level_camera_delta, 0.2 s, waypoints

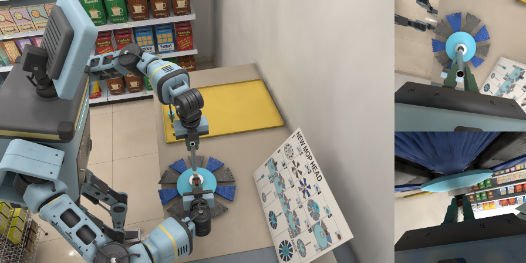R -55 1005 664, -9 33 94, -100 0 -9, 13. L -59 811 694, -1 100 1, 98 1 19, 18. Base. Camera 1073, -4 73 69, 100 5 0

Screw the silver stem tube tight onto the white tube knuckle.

R500500501500500500495 L501500501499500500493 B500500500
